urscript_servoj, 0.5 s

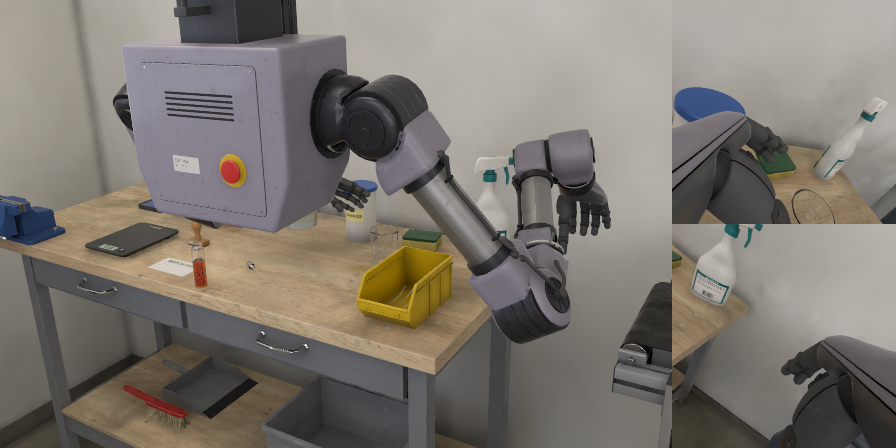R joints 7 35 122 30 -88 18, 486 -386 210, 0 0 -100, 100 0 0, 96, tips 15 -12 123, 26 105 124, 5 106 125, -16 106 122, -40 102 103. L joints 34 15 66 74 -69 5, 648 196 158, -9 -88 -46, -100 10 1, 94, tips 15 8 124, 25 -101 125, 5 -101 125, -16 -101 122, -39 -97 106. Torso joints 578. Base. Camera -822 -680 718, 80 50 -34, 52 -85 -4
servoj([0.1293, 0.6161, 2.1332, 0.5266, -1.5316, 0.3133]) # right
rq_move(0) # right
set_thumb([0.015, -0.012, 0.123]) # right
set_index([0.026, 0.105, 0.124]) # right
set_middle([0.005, 0.106, 0.125]) # right
set_ring([-0.016, 0.106, 0.122]) # right
set_little([-0.040, 0.102, 0.103]) # right
servoj([0.5868, 0.2681, 1.1597, 1.2956, -1.1967, 0.0842]) # left
rq_move(5) # left
set_thumb([0.015, 0.008, 0.124]) # left
set_index([0.025, -0.101, 0.125]) # left
set_middle([0.005, -0.101, 0.125]) # left
set_ring([-0.016, -0.101, 0.122]) # left
set_little([-0.039, -0.097, 0.106]) # left
set_torso([0.578])
set_base([0.000, 0.000, 0.0000])

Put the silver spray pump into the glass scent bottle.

servoj([0.4612, 0.3859, 1.3297, 1.2314, -1.2131, -0.0304]) # left
rq_move(77) # left
set_thumb([0.015, -0.006, 0.125]) # left
set_index([0.024, -0.086, 0.126]) # left
set_middle([0.005, -0.086, 0.125]) # left
set_ring([-0.014, -0.087, 0.122]) # left
set_little([-0.036, -0.083, 0.109]) # left
